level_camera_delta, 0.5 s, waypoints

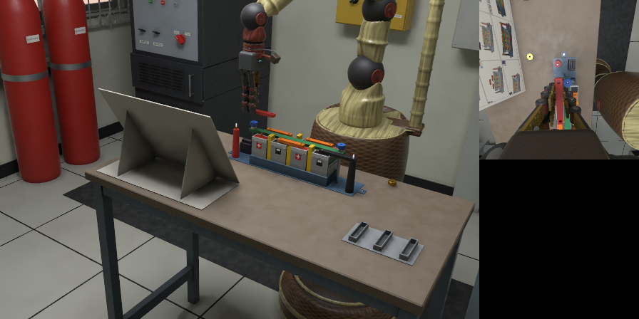R 51 514 1519, 0 100 0, 56 0 83, 15. Base. Camera 713, 1 42 91, 100 -2 0

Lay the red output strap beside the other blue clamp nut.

R472540517501501501485 B500500500
